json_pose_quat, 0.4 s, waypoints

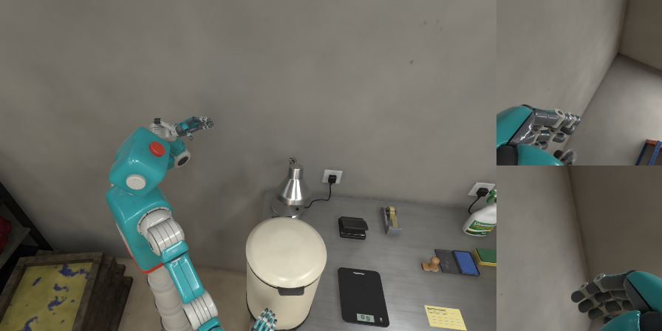R 134 -470 1273, 95 32 -3, 2 2 100, 40, tips 9 5 82, 14 56 83, 2 56 83, -8 57 80, -18 57 72. L 248 -13 1552, 9 -99 14, -94 -13 -33, 63, tips 10 8 81, 14 -69 82, 3 -70 83, -8 -70 80, -19 -69 68. Camera -101 -694 2103, 45 58 -68, 79 -61 0
{"right": {"position": [0.134, -0.470, 1.273], "rotation": [0.409, 0.415, 0.585, 0.564], "gripper": 0.040, "thumb": [0.009, 0.005, 0.082], "index": [0.014, 0.056, 0.083], "middle": [0.002, 0.056, 0.083], "ring": [-0.008, 0.057, 0.080], "little": [-0.018, 0.057, 0.072]}, "left": {"position": [0.248, -0.013, 1.552], "rotation": [0.410, 0.401, -0.516, 0.636], "gripper": 0.063, "thumb": [0.010, 0.008, 0.081], "index": [0.014, -0.069, 0.082], "middle": [0.003, -0.070, 0.083], "ring": [-0.008, -0.070, 0.080], "little": [-0.019, -0.069, 0.068]}}

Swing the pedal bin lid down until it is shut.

{"right": {"position": [0.123, -0.470, 1.278], "rotation": [0.410, 0.415, 0.585, 0.564]}, "left": {"position": [0.249, -0.012, 1.552]}}
